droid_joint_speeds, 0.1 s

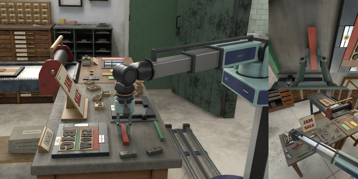R joints -26 88 137 178 0 -88 -65, 749 334 883, 0 0 -100, 100 2 0, 20. Torso joints 647. Camera 861 1327 1395, -14 -94 -32, -99 14 3

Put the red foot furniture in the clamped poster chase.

[0.00, 0.09, 0.000, -0.001, 0.00, -0.09, 0.00, 0.90, 0.000]
